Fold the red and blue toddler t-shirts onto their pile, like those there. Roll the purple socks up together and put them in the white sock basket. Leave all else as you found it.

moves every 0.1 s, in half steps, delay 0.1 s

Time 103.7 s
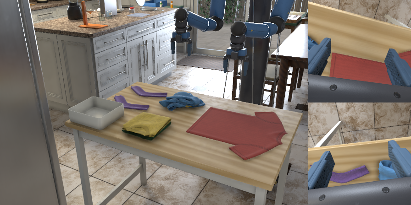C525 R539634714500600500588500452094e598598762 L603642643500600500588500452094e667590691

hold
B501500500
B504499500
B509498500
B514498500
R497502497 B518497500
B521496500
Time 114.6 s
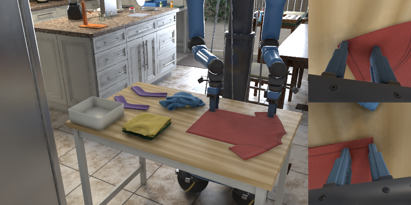C525 R573681619500600500553501585032e560615697 L641681599500600500447500415040e656614676

hold
R499504502502500501497 L500502500500500500496
L498502499
R500504500500500500496 L499504497500500500493
R498504499 L497502497
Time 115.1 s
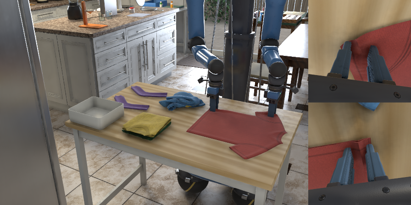C525 R573681619499600500553500585024e560615697 L640681598500600500447500415030e656614676

R496504498501500498495 L497502497500500500496
R497504497 L498504495
R497504497502500501497 L498502495500500500495
R497504497 L496502494
R497504497500500500496 L496504494500500500495
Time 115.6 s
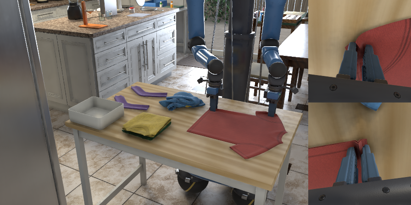C525 R573681618500600500553500585013e560615696 L640681598500600500447500415015e656614675

R497504497
R497504497 L497502497
R498504495500500500497 L496502494500500500497
R498504495 L496504494500500500495
R497504497 L496504494
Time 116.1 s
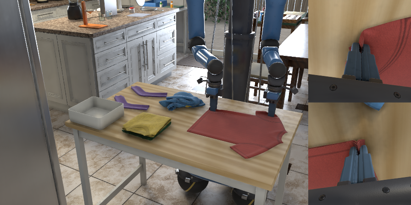C525 R572681617500600500553500585004e560615696 L639681597500600500447500415005e656614674

R497504497 L496502494
R498504495
R498504495500500500490 L498504495501500498490
R497504497
L497502497
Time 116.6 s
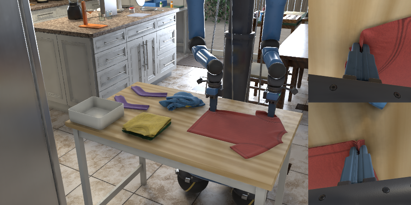C525 R572681616500600500553500585004e560615695 L639681595500600500447500415004e655614672

hold
hold
hold
R498498499 L499492497
R499492497 L497480497
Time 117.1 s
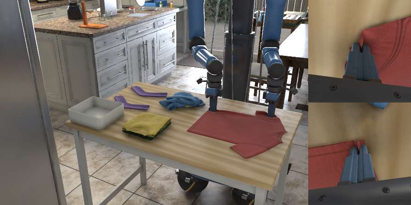C525 R571681616500600499553500585004e560615695 L638681595500600500447501415004e656614672

R497488497 L498474495
R499486497 L498474495
R499486497 L497472497
R498486499 L498474499
L499486497
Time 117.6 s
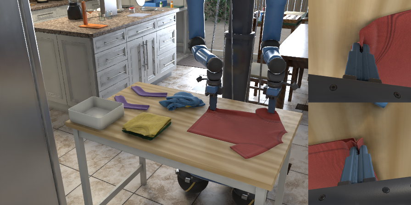C525 R571678615500600499553500585004e560615695 L638674594500600500447500415004e655615672

R500498500
L500500500
hold
hold
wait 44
R500496500505500498500 L495488491
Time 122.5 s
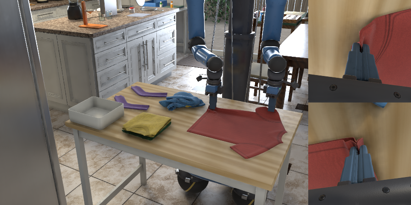C525 R571677615500600500553500585004e560615695 L638673594500600500447500415004e655615671

R499494497508500497500 L489478484503500499500
R498492495509500495500 L487476479503500497500
R496494494509500495500 L486478476503500497500
R495494496507500494500 L486482478505500498500
R497494497507500494500 L486484476505500498500
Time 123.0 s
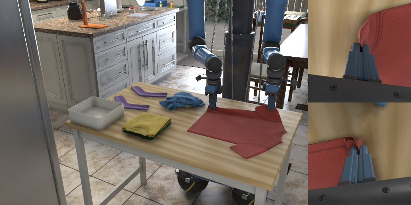C525 R570676614504600506553493584004e559614690 L635668589502600503447503415004e654616663

R496494494509500495500 L485486476505500498500
R496494494511500494500 L482488472506500496500
R495496491511500494500 L481490470
R493498490511500494500 L480490467503500497500
R494498489510500493500 L478492466506500496500
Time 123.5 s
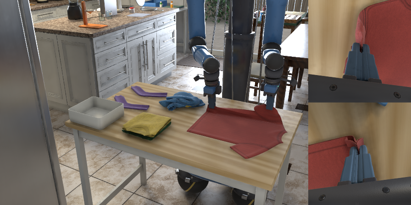C525 R569675613508599514553483583004e559612684 L630665582504600507447508416004e651616654

R493498490510500493500 L478496466506500496500
R493498490512500492500 L480500467506500496500
R495500491512500492500 L480502467509500495500
R495502491512500492500 L480506467511500494500
R495502491513500490500 L480510467511500494500
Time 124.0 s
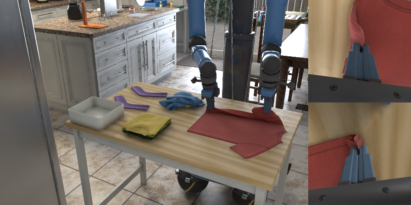C525 R568675610516595525551470581004e558608673 L624664572509599515447517417004e645613637

R493502490515500491500 L482512468510500493500
R494502493514500493500 L483514470510500493500
R494502493511500494500 L482516472510500493500
R496504494510500491500 L483518475512500492500
R496504494512500492500 L485522476512500492500
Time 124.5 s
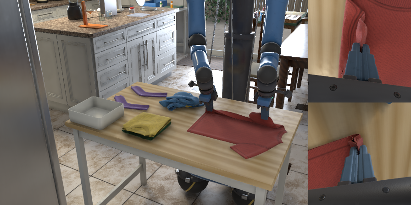C525 R566675608522591536549458577004e556604665 L619668564515596524449528419004e640609625

R494506493511500494500 L486526476512500492500
R495508491511500494500 L487530479512500492500
R498506495510500493500 L488528482511500494500
R499502497506500496500 L493518490506500496500
hold
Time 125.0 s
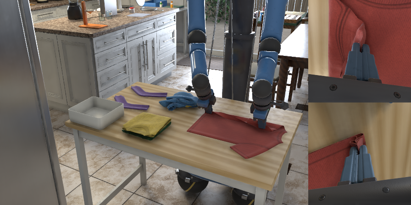C525 R565677606528584546545446571004e553595652 L615676558522591536451542423004e631597607

hold
hold
hold
R500500500501500498500
R500500500500500500510 L498500499500500500510
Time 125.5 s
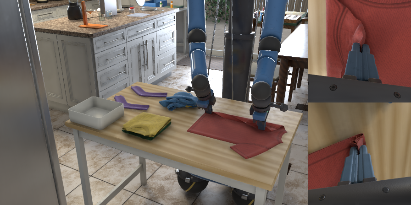C525 R565677606528584546545446571004e553595652 L615676558522591535452542423004e631598607

R498500499497500501505 L498500499499500502505
R500500500494500504511 L500500500497500503511
R500498500491500505500 L500500500494500504500
R500500500491500505518 L499500497494500504508
R499500497494500504500 L499502497494500504500
